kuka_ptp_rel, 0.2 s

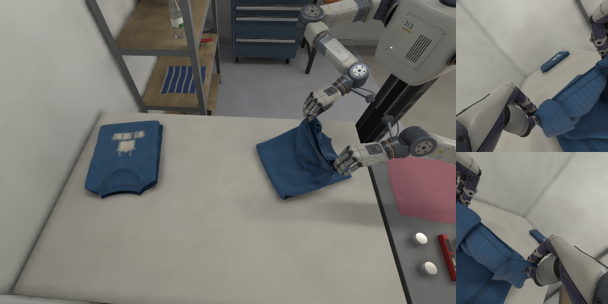R joints 87 15 -99 106 21 -89 99, 593 38 956, 46 -1 -89, 89 -1 46, 0, tips 13 37 124, 22 50 125, 5 52 126, -13 47 122, -28 49 110. L joints 44 58 -42 108 47 -42 25, 639 249 959, 43 -16 -89, -83 32 -46, 0, tips 15 -35 123, 21 -48 125, 5 -46 125, -13 -47 121, -28 -49 109. Torso joints 649. Base. Camera 1131 430 1641, -22 -49 -84, -89 45 -2

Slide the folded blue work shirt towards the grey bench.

R: PTP_REL {A1 -1.50, A2 -0.18, A3 -2.73, A4 2.00, A5 -3.80, A6 -0.98, A7 2.63}
R: GRIP(0.3)
L: PTP_REL {A1 -5.66, A2 1.94, A3 1.37, A4 2.43, A5 -4.72, A6 3.92, A7 3.83}
SET_torso({t1 -2.3})
